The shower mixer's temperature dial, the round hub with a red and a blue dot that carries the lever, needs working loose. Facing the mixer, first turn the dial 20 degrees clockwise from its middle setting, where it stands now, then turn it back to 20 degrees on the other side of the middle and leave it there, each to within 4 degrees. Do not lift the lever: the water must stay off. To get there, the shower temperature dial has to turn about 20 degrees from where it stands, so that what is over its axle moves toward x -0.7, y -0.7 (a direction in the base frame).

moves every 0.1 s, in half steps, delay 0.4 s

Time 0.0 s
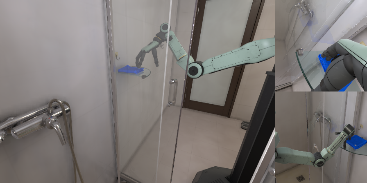C521 R519537481500600500405500470115t519487648i527625649m505626650r484626645e592539454

hold
R504492502500498504500t500503501i500496501m500496500r500496500
R512478505499496512500t500507501i500493501m500493500r500493500
R525466508498494520500t500510501i500491500m500490500r500490500
R539460511498492526500t500510500i500491500m500490500r500490500
R553462505497488530500t500510500i500491500m500490500r500490500
R566468496497484532500t500510500i500490500m500490500r500490500
R581484487497482530500t500511500i500490500m500489500r500490500
R595496479497480530500t500511500i500490500m500489500r500489500
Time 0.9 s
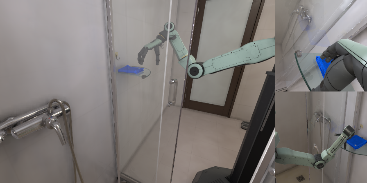C521 R522531482489599499406489467100t520496649i527615650m505617650r484617645e595540456

R600508471497478528500t500510500i500490500m500489500r500489500
R601516465496478524500t500509500i500489500m500489500r500489500
R601522459496478520500t500509500i500495500m500495500r500495500
R596526455498478520500t500502500i500495500m500495500r500495500
R592528450498480518500t500502500
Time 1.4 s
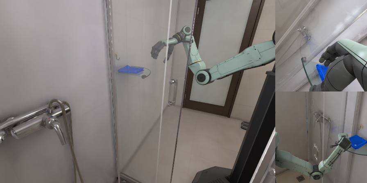C521 R542525479460591493421461453067t520513649i527599650m505599650r484600645e612552461

R590530446498480518500t500502500m500499500
R585532438498480518500t501513498i500492499m500497499
R578532433497480516500t500502500i500499500m500499500
R569532423499478514500
R559532416501478516500
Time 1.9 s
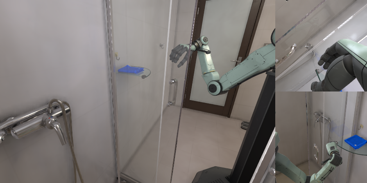C521 R568531467443581483441446440049t520521649i527589650m505589650r484590645e633568454

R546532410499478516500
R533532403499478514500i500501500
R521532402501480512500
R509530399501480510500
R495528398501480508500
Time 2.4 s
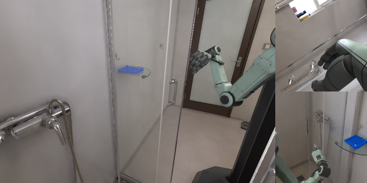C521 R588539447434570472463438431045t519524649i527588650m505588650r484589645e647582437

R481526399503480508500
R469526400503484508500
R459524403501488506500
R452520410503490506500
R448518416503494506500
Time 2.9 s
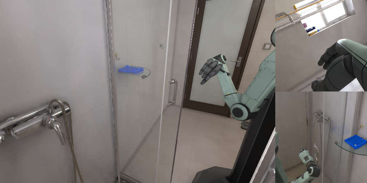C521 R591546419433563461483436425045t519524649i527589650m505588650r484589645e651590414

R445518423505498506500
R441516427507500505500
R440514431507502505500
R436512435507504507500
R434510438509506509500
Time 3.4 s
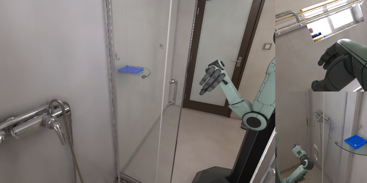C521 R579552393433561457493438422045t519524649i527589650m505588650r484589645e656592397

R432508440513508509500
R429504444515512511500
R425500446515514513500
R419498447515514513500
R411496448515514513500
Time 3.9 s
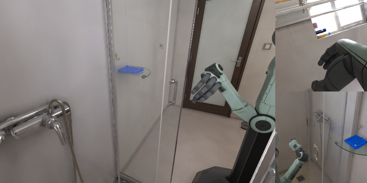C521 R562555375428560465494444417045t519524649i527589650m505588650r484589645e658593394

R403496452517516513500
R400496459517516513500
R398496463515514511500
R397496467515512509500
R395496471515512509500
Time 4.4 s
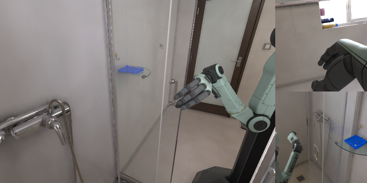C521 R539555361419556483488456411045t519524649i527589650m505588650r484589645e649592394

R393496471515514507500
R395496473514514505500
R395494473516512505500
R393494473516512505500
R393496475516514505500
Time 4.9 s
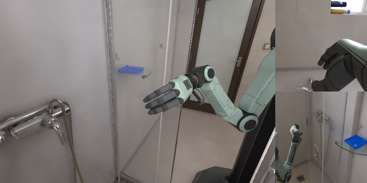C521 R511553353414550502479468407045t519524649i527589650m505588650r484589645e629588390

R393494475516514505500
R393492475516512505500
R393492475518512504500
R398492477518512502500
R406490478518512502500
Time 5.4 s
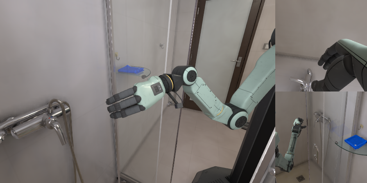C521 R482552346413546521468481407045t519524649i527589650m505588650r484589645e608579382

R418490483516510503500
R438492485512506501500
R459494490508502501500
R479498494504500502500
hold
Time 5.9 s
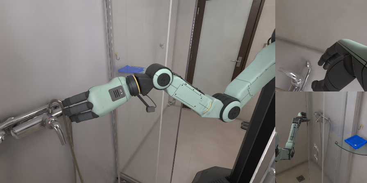C521 R454549341416539538457496410045t519524649i527589650m505588650r484589645e589562372

hold
hold
R500502500
R500510500e500508498
R500524500e500522498
R500538500e500534500
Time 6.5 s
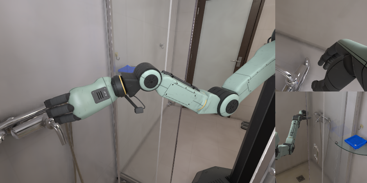C521 R446548339417536542455500411045t519524649i527589650m505588650r484589645e582554368

R500548500e502540500
R500544500e500540500
R500536500e498538498
R500534500e498538498
R500540500e500540500
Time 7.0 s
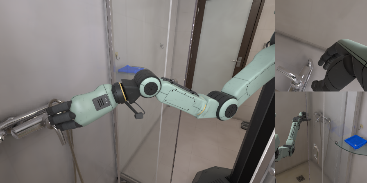C521 R446555339417536542455500411045t519524649i527589650m505588650r484589645e583558368

R500540500e500540500
R500538500e500538500
R500536500e500536498
R500534500e498536498
R500534500e498538498
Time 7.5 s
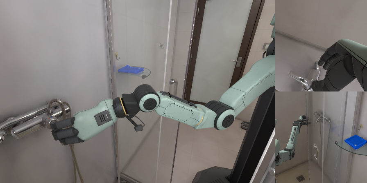C521 R446566339417536542455500411045t519524649i527589650m505588650r484589645e583569369

R500530500e498538498
R500520500e498528498
hold
hold
hold
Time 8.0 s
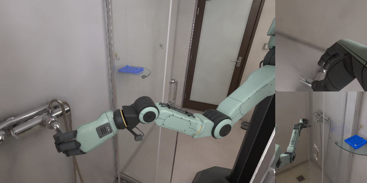C521 R446576339417536542455500411045t519524649i527589650m505588650r484589645e583580369

hold
hold
R487508511t500503500i500497500m500497500r500497500
R474512522t500506500i500494500m500495500r500495500
R466514527t500501500i500498500m500499500r500495500
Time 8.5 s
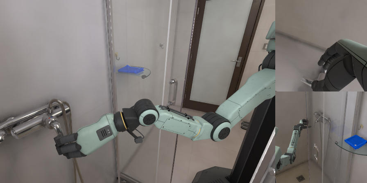C521 R446578339416536542455500411045t519524649i527589650m505588650r484589645e582583368

R468514523t500505499i500497499m500499499
R470512521t500501500i500498500m500498500
R472514519t500502500i500498500m500499500r500497500
R475510514t500505499i500497500m500499500
R483508510t500502500i500498500m500498500
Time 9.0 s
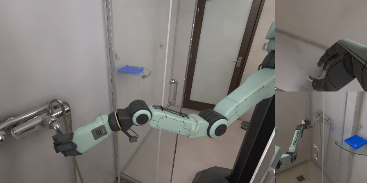C521 R440580344417536542455500411038t519527649i527585650m505585650r484584645e580581370

R489504507t500504500i500495500m500496500r500495500
R494504505m500496500r500495500
Rt500504500i500495500m500496500r500495500
Rt500504500i500495500m500496500r500495500
Ri500495500m500496500r500495500
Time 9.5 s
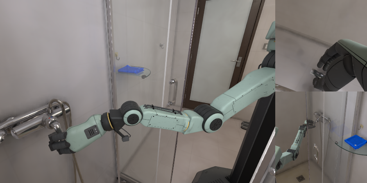C521 R434583348417536542455500411030t520532648i527581650m505583650r484581645e575576372

R500500500t500503500i500495500m500496500r500499500
Rt500504500i500495500m500496500r500501499
Ri500499500m500499500
Rt499504500m500501500
R500500502t499504500
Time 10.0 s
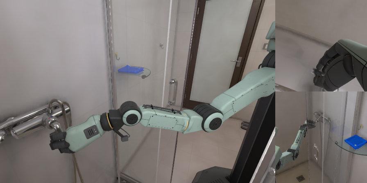C521 R433584348416536541455500410018t520537648i527573650m505576650r484574646e575575373

R498500500t500500499i500497500m500499500r500501500
R498500496492500505500t500503499i500494499m500497499
R495500494483500510500t501505498i500494498m500497499
R493500493477500512500t501507498
R493498489473500514500i500499499
R491498487471500515500
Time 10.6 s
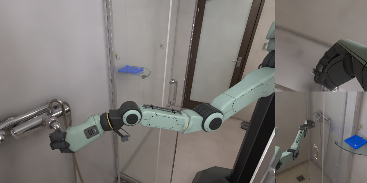C521 R433584348416536542455500411013t520542649i527572651m505576650r484575645e575575372

R491498487473498514500
R493496489475498514500
R493496491479500512500
R495498492489500507500
hold
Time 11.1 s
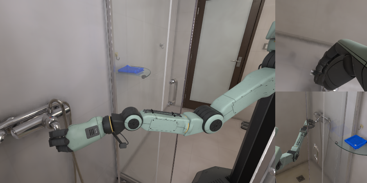C521 R432583345413535534456475414011t520541648i527568649m505574649r484576645e577578374

hold
R498500500506500497500
R500502502513500493500
R502502504519500490500i500499500
R503502508523500488500t500504499m500498499
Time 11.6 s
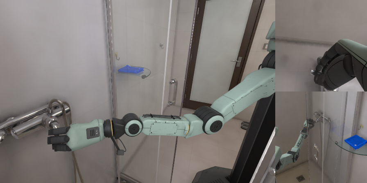C521 R431583344410533529459460418011t520541648i527568649m505574649r484576645e577579374

R503504512525500486500i500497500m500498500
R503504514525500486500
R503504516527500486500i500496499
R504504518529500483500
R506502518531500483500
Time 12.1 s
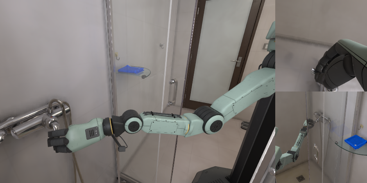C521 R432583344412534533457474414006t521546647i527570650m505574649r484576645e577578373

R506502518531502483500
R503500516529502485500
R503498516529502485500
R504498518527502486500
R501498516523500486500
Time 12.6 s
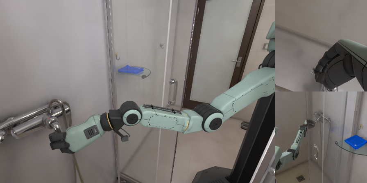C521 R434583347416536542456503410005t520547647i528568650m505574650r484576645e575575372

R501498514519500488500
R501498514517502490500
hold
R499500508
hold
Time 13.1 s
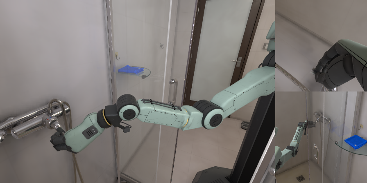C521 R435583351421534551458531414005t520546647i528568650m505574650r484576645e572568369

hold
hold
Rt500497501i500501500m500501500r500501500
Rt499490502i500508500m500504500r500504500
Rt499486502i500512500m500507500r500505500
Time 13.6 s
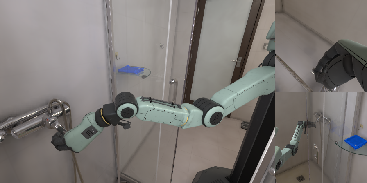C521 R436582352423534554459539417005t520546647i528568650m505574650r484576645e571566368

Ri500511501
Rt500494500i500508500m500504500
Ri500503500
R500498500i499500500m500500499
R502498498t500498500i499500500m500501500r500502500
R513496491t500495500i500504500m500504500r500505500
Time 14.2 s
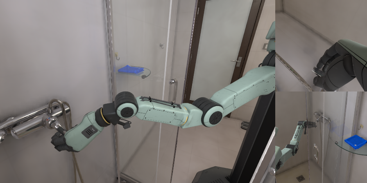C521 R436583353423534554459539417026t519534649i528579650m505580650r484581645e570566369

R529492483502500500500t500492500i500507500m500508500r500508500
R551488481t500490500i500510500m500510500r500510500
R569484484t500489500i500510500m500510500r500510500
R581488489t500490500i500509500m500509500r500509500
R584490496
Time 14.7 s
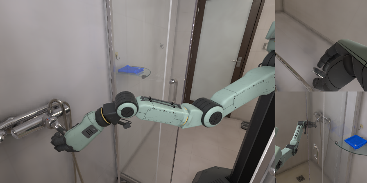C521 R437582352423534554459539417034t519530649i527583650m505583650r484583645e571567368

R581494503
R575498505
R559500507
R541500508
R523500506
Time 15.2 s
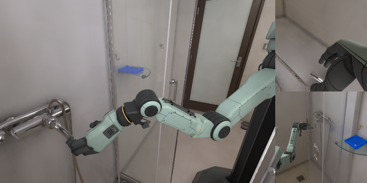C521 R456579348422533553460539417063t519515649i527597650m505598650r484598645e582583367

hold
hold
hold
hold
hold
